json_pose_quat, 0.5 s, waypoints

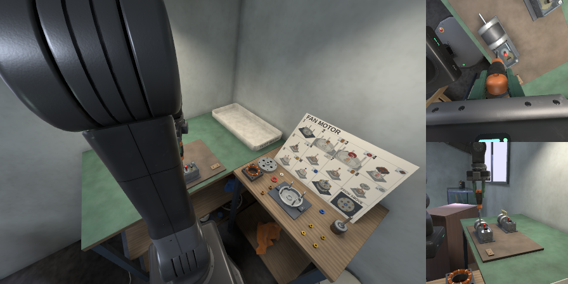R 394 -62 1096, 0 0 -100, 95 -32 0, 31. Camera -91 -29 1528, 71 -26 -66, -35 -94 0
{"arm": {"position": [0.394, -0.062, 1.096], "rotation": [0.001, -0.811, -0.585, -0.003], "gripper": 0.031}}

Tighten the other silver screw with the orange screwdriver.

{"arm": {"position": [0.394, -0.062, 1.094], "rotation": [0.000, -0.996, -0.092, -0.002], "gripper": 0.000}}
